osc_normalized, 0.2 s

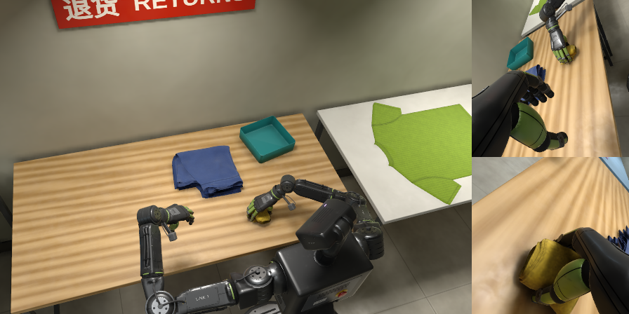R 458 -25 16, 1 1 -100, 5 100 1, 73, tips 16 7 127, 21 94 127, 4 98 126, -12 95 122, -28 96 106. L 385 374 262, 3 -8 -100, -34 93 -9, 59, tips 15 -10 125, 21 -84 125, 4 -84 125, -13 -85 121, -28 -87 110. Base. Camera -410 591 1673, 57 -30 -77, -38 -92 8

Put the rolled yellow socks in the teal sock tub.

[0.000, -0.003, 0.007, 0.010, -0.007, 0.000, -0.52, 0.000, 0.000, 0.000, 0.000, 0.000, 0.000, 0.000, -0.007, -0.001, 0.000, 0.000, 0.000, 0.000, 0.000, 0.000, 0.000, 0.000, 0.000, 0.000, 0.000, 0.000, -0.24, 0.000, 0.000, 0.000, 0.000, 0.000, 0.000, 0.000, 0.000, 0.000, 0.000, 0.000, 0.000, 0.000, 0.000, 0.000, 0.000, 0.000, 0.000]
